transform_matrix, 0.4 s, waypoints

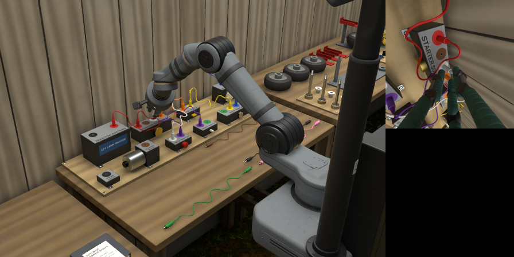R 814 -69 109, 60 -33 -72, 74 57 36, 21. Base. Camera -398 932 937, 61 -61 -50, -70 -71 1
matrix: -0.298 0.739 0.605 0.814 0.750 0.573 -0.330 -0.069 -0.590 0.356 -0.725 0.109; gripper: 0.021
base: 0.000 0.000 0.000

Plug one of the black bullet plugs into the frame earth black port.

matrix: -0.285 0.804 0.521 0.702 0.841 0.471 -0.267 -0.030 -0.460 0.362 -0.811 0.210
